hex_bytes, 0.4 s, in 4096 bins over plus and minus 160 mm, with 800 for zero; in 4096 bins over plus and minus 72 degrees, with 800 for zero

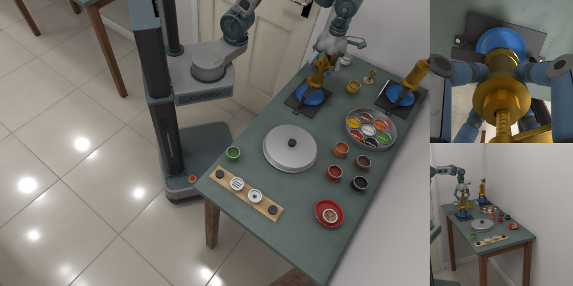R 430 776 855, 0 100 -1, -93 0 -36, 48, tips 0 -33 155, 33 0 156, 0 34 156, -33 0 156. Base. Camera 959, 1 84 54, 100 -2 0

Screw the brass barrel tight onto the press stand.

80080380C7FD7F590193880076A81D88E800810800886811766800813800800800
